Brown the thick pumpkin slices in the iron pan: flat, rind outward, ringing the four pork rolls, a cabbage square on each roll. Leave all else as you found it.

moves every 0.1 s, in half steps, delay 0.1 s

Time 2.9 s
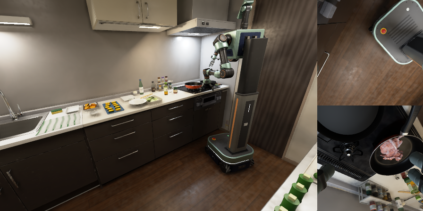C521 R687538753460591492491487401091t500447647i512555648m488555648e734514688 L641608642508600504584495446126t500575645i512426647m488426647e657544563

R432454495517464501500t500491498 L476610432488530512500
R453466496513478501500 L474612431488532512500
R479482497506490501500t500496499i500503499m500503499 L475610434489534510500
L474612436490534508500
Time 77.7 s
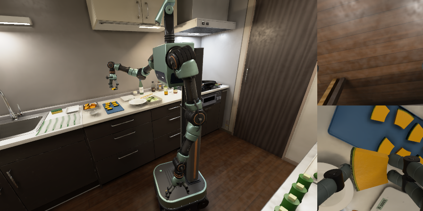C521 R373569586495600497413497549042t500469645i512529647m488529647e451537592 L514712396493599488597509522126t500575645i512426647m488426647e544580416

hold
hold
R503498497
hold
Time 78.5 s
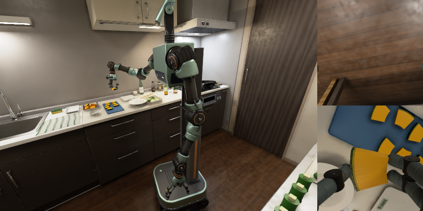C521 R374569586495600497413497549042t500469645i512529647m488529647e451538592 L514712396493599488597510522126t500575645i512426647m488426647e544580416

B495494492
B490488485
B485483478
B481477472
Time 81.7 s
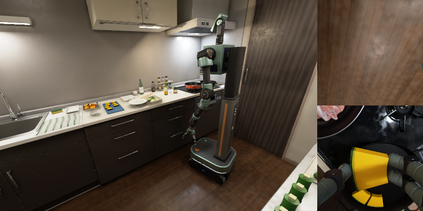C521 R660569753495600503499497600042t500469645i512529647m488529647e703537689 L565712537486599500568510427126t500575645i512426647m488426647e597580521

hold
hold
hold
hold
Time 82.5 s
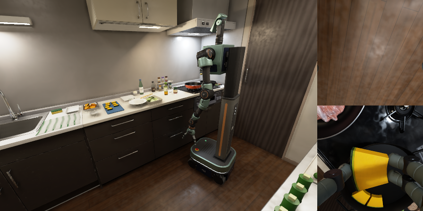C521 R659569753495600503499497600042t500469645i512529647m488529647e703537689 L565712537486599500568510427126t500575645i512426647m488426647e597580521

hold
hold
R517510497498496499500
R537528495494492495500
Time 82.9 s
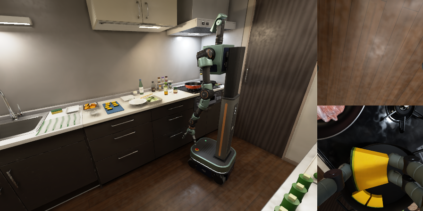C521 R659569753495600503499497600042t500469645i512529647m488529647e703537689 L565712537486599500568510427126t500575645i512426647m488426647e597580521

R568550491488486492500
R593568485484480491500
R604574479482480492500
R598570472481482494500
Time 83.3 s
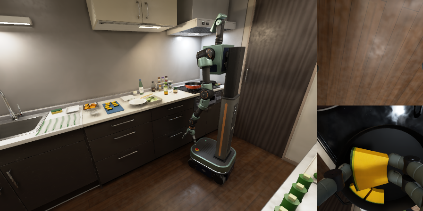C521 R673579752500600495488505599042t500469645i512529647m488529647e711535686 L565712537486599500568510427126t500575645i512426647m488426647e597580521

R570556472482490496500
R537536477485498500500
R512516483
R503504493
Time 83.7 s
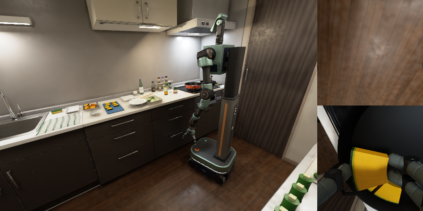C521 R689592746504598481481519596042t500469645i512529647m488529647e716534684 L565712537486599500568510427126t500575645i512426647m488426647e597580521

hold
hold
hold
hold
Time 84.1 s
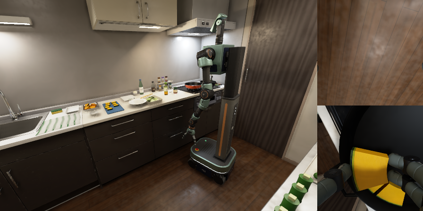C521 R689593746504598481481520596042t500469645i512529647m488529647e717534683 L565712537486599500568510427126t500575645i512426647m488426647e597580521

hold
R499510493500502500500
R498524490500504500500
R499534488
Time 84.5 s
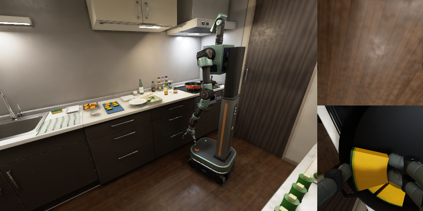C521 R689594746504598481481520596042t500469645i512529647m488529647e717535683 L565712537486599500568510427126t500575645i512426647m488426647e597580521

R500536491501504498500
R499534493
R500530496
R499520497
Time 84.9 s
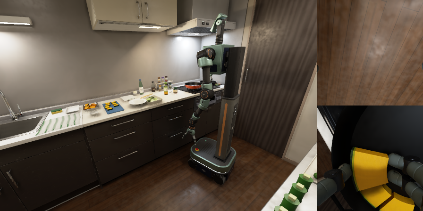C521 R689603744504598480484520597042t500469645i512529647m488529647e715539682 L565712537486599500568510427126t500575645i512426647m488426647e597580521

R499510497t500505499i500496499m500496499
R499502497t500502500i500499500m500499500
Rt500499500i500501500m500501500
Rt500498500i500502500m500502500
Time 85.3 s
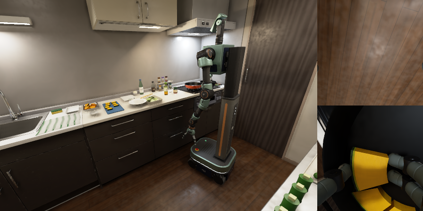C521 R689606744504598480484520597043t500469645i512529647m488529647e714541681 L565712537486599500568510427126t500575645i512426647m488426647e597580521

Rt500497500i500503500m500503500
hold
Rt500499500i500502500
hold
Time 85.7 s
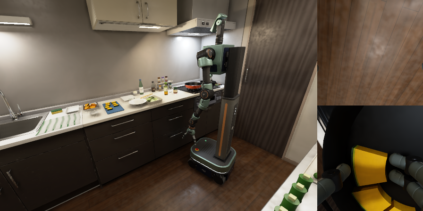C521 R689606744504598481484520597048t500466645i512532647m488532647e714541681 L565712537486599500568510427126t500575645i512426647m488426647e597580521

R502498496498500499500
R502494496489500499500i500501500
R501492494483500499500i500499500
R501492492484500497500t500504499i500497499m500497499
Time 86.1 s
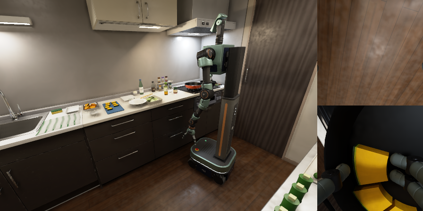C521 R689606744504597477484523596049t500466645i512533647m488532647e711542682 L565712537486599500568510427126t500575645i512426647m488426647e597580521

R503496493490500498500t500505499i500496499m500496499
R506498492496500498500t500501500i500499500m500499500
R509498491t500503500i500497500m500498500
R508498493t500502501m500498501
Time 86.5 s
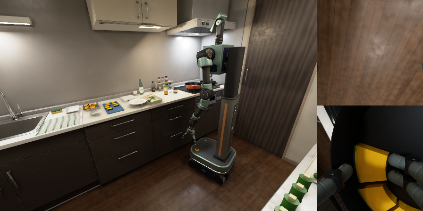C521 R690605743505595469485532594043t500470645i512530646m488530646e707543684 L565712537486599500568509427126t500575645i512426647m488426647e597580521

R504498495t500503500i500496500m500496500
Rt500501500i500499500m500499500
R501498498t500505499i500496499m500496499
Rt500506499i500496499m500496499
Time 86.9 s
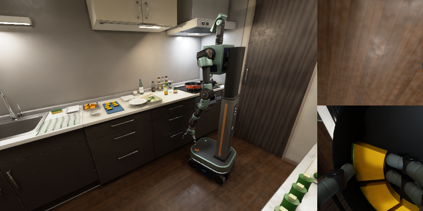C521 R691605742505595469485532594038t500472645i512527646m488527646e708542684 L565712537486599500568510427126t500575645i512426647m488426647e597580521

Rt500500501i500499501m500498501
Rt500500501i500499500m500499500
Rt500497501i500500501m500500501
hold
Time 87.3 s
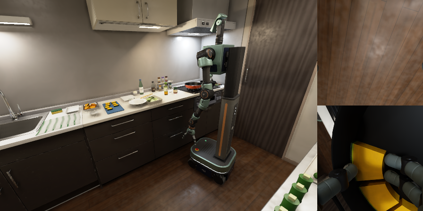C521 R691606742505595469485532594033t500475645i512526646m488525646e708542684 L565712537486599500568510427126t500575645i512426647m488426647e597580521

R499494497
R498488499500498500500
R499476502
R499458502
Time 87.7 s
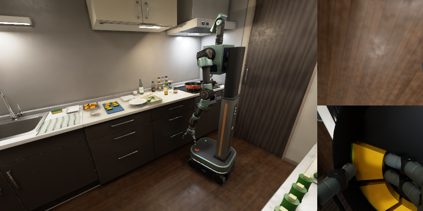C521 R691605742506595469484532594035t500474646i512526647m488525647e708542684 L565712537486599500568510427126t500575645i512426647m488426647e597580521

R497440507504502500500t500496500i500503500m500504500
R490428522512510499500
R481418533518516499500t500494500i500506500m500506500
R472406538524522500500
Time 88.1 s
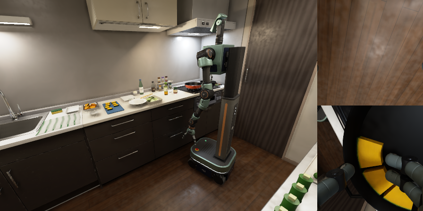C521 R690593746505596473487528595040t500471646i512527647m488528647e710538686 L565712537486599500568510427126t500575645i512426647m488426647e597580521

R463400534527524499500t500495500i500506500m500505500
R450410523526520501500
R446430513525514503500
R451460502518508504500
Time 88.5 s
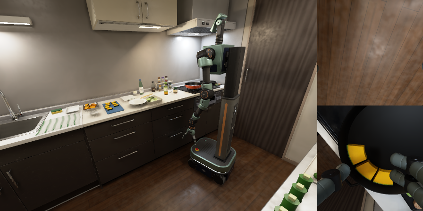C521 R681573754502600491503509600050t500466646i512533647m488533647e712531688 L565712537486599500568510427126t500575645i512426647m488426647e597580521

R465484495509504504500
R482494496
hold
hold
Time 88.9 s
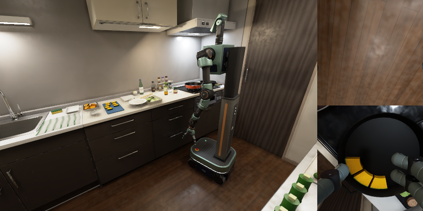C521 R673568754500600500507500600052t500465646i512534647m488534647e711531688 L565712537486599500568510427126t500575645i512426647m488426647e597580521

R502498496
hold
B501501501
B503503504
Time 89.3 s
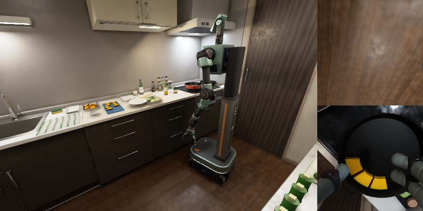C521 R673568754500600499507501600052t500465646i512534647m488534647e711531688 L565712537486599500568510427126t500575645i512426647m488426647e597580521

B508508511
B513513518
B517518525
B522523532
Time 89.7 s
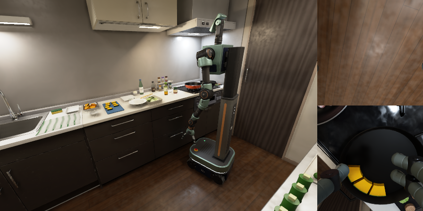C521 R664568755499600499504501600052t500465646i512534647m488534647e703531690 L562712534486599500570510429126t500575645i512426647m488426647e594580520

B526528538
B529531543
B533536549
B536540554
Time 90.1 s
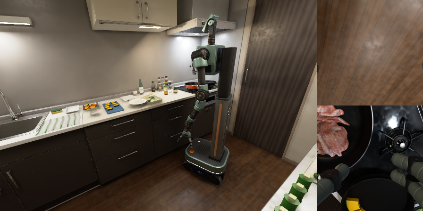C521 R626568755500600499492501600052t500465646i512534647m488534647e673531695 L550712524486599498578510438126t500575645i512426647m488426647e584580513

B539543559
B540545562
B543549566
B545552569
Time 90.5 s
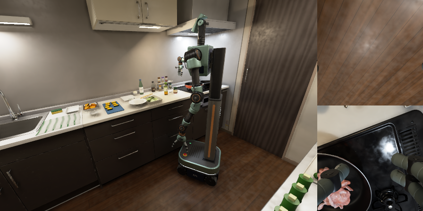C521 R568568747500600499475501597052t500465646i512534647m488534647e625531696 L534712506487599496587509452126t500575645i512426647m488426647e569580501

B546552570
B546552570
B548554573
B547554572
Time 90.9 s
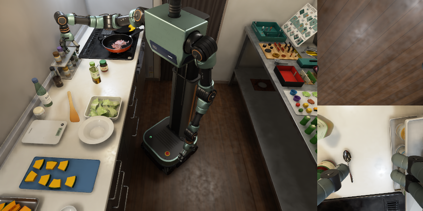C546 R341695559501600500401501510052t500465646i512534647m488534647e409658594 L554839442499599486575509565126t500575645i512426647m488426647e571707474

B546553571
B546553571
B544550567
B543549566
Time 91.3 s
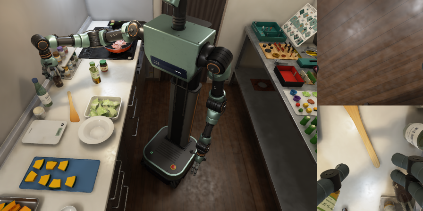C546 R340695486501600500401501489052t500465646i512534647m488534647e399657536 L574839419502599487560509580126t500575645i512426647m488426647e584707454

B540545561
B538542557
B535538552
B531534547
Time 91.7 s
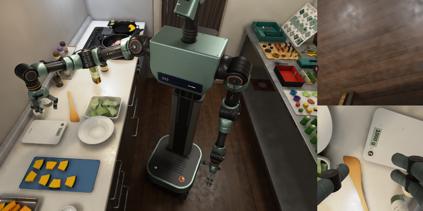C546 R353695424501600500405501470052t500465646i512534647m488534647e400657484 L595839403505599487543509590126t500575645i512426647m488426647e598707439

B527530542
B524526537
B521521530
B517517524
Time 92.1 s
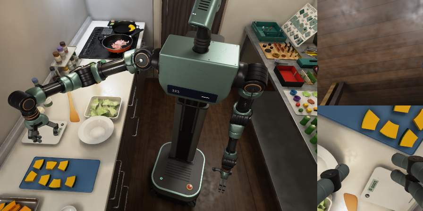C546 R368695383500600501410501457052t500465646i512534647m488534647e407657449 L611839394506599488531509595126t500575645i512426647m488426647e609707430

B511512516
B506506509
hold
hold
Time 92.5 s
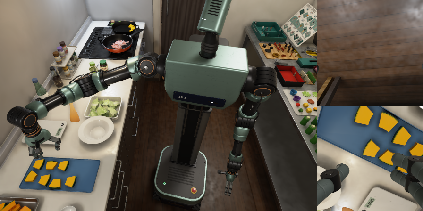C546 R376695366500600501412501452052t500465646i512534647m488534647e412657435 L618839391507599489525509596126t500575645i512426647m488426647e614707427

hold
hold
hold
hold
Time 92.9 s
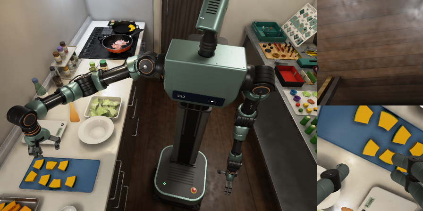C546 R375695367501600500412501452052t500465646i512534647m488534647e411658435 L617839392507599488526510596126t500575645i512426647m488426647e614707427

hold
hold
hold
hold
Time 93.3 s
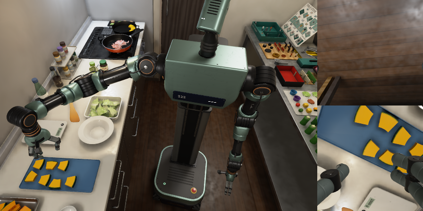C546 R376695367501600500412501452052t500465646i512534647m488534647e412658434 L618839391507599488525510596126t500575645i512426647m488426647e614707427

hold
hold
hold
R505518495500510500500
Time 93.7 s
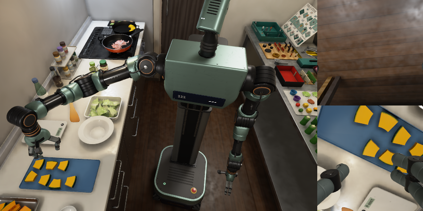C546 R376695367501600500412501452052t500465646i512534647m488534647e412658434 L618839391507599488526509596126t500575645i512426647m488426647e614707427

R510544484500522500500
R520578471498536500500
R529608461498548500500
R539616462500552502500
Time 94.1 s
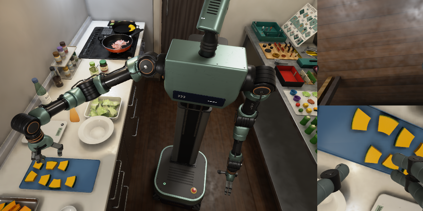C546 R378705363501600500405501467052t500465646i512534647m488534647e415664431 L618839391507599488525510596126t500575645i512426647m488426647e614707427

R545612465500550502500
R537582476500534502500
R527552488500518502500
R516524496
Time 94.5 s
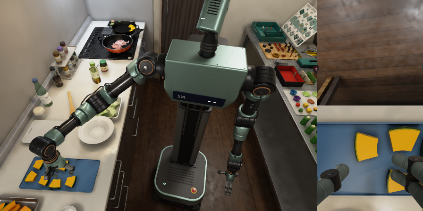C546 R386729356500600500400500501052t500465646i512534647m488534647e424677425 L618839391507599488525509596126t500575645i512426647m488426647e614707427

hold
hold
hold
hold
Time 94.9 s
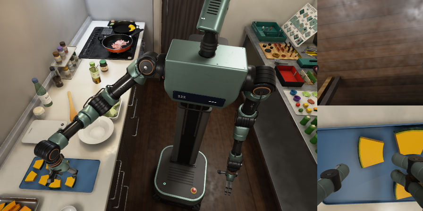C546 R387732355500600500400500504052t500465646i512534647m488534647e426679424 L618839391507599488526510596126t500575645i512426647m488426647e614707427

hold
R502496500
hold
hold
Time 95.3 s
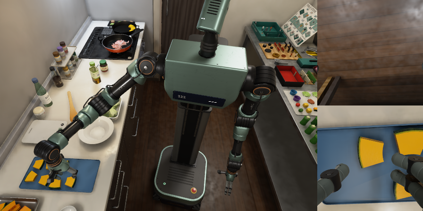C546 R387732355500600500400500504052t500465646i512534647m488534647e426679424 L618839391507599488525510596126t500575645i512426647m488426647e614707427

hold
hold
hold
R500516502
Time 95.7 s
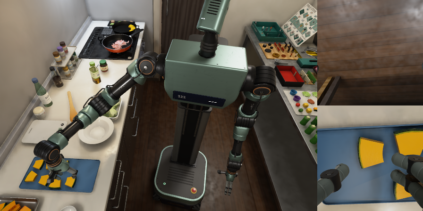C546 R387732355500600500400500504052t500465646i512534647m488534647e426679424 L618839391507599488525510596126t500575645i512426647m488426647e614707427

R500536502
R500548500
R500548500
R502540502
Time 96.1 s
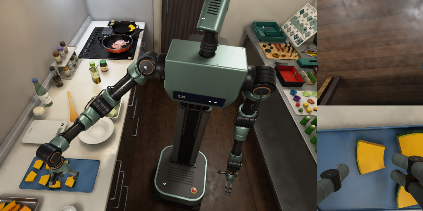C546 R387739355500600500400500504052t500465646i512534647m488534647e428681423 L618839391507599488525510596126t500575645i512426647m488426647e614707427

R502530502
R502520502
R500508502
R502502502
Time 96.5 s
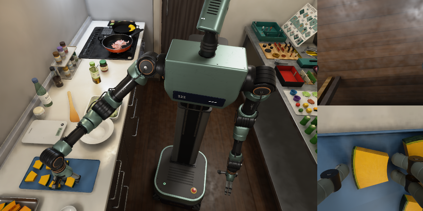C546 R387747355500600500400500504052t500465646i512534647m488534647e430683421 L618839391507599488525510596126t500575645i512426647m488426647e614707427

hold
hold
hold
hold
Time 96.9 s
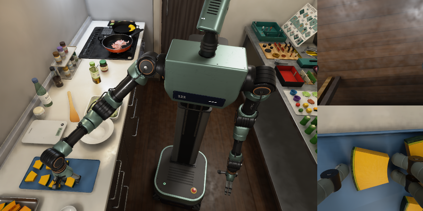C546 R387747355500600500400500504052t500465646i512534647m488534647e430683421 L618839391507599488525510596126t500575645i512426647m488426647e614707427

Rm500501499
hold
R502500502
hold
